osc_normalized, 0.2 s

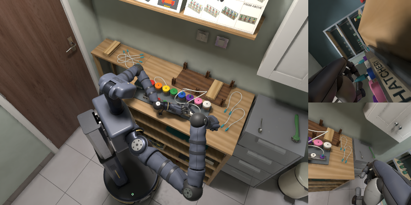R 422 -325 1228, 0 0 -100, 100 1 0, 15, tips 17 26 107, 17 68 108, 6 44 74, -10 40 66, -21 39 59. L 547 -19 955, 99 3 -16, -3 100 -1, 1, tips 17 -35 105, 19 -56 107, 6 -45 63, -10 -43 56, -22 -42 51. Base. Camera -63 -646 2204, 27 51 -81, 86 -50 -3

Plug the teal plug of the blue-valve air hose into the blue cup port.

[0.000, 0.000, 0.000, 0.000, 0.000, 0.000, 0.69, 0.000, 0.000, 0.000, 0.000, 0.000, 0.000, 0.000, 0.000, 0.000, 0.000, 0.000, 0.000, 0.000, 0.000, 0.000, 0.014, -0.001, 0.007, 0.000, 0.000, 0.000, 0.99, 0.000, 0.000, 0.000, 0.000, 0.000, 0.000, 0.000, 0.000, 0.000, 0.000, 0.000, 0.000, 0.000, 0.000, 0.000, 0.000, 0.000, 0.000]
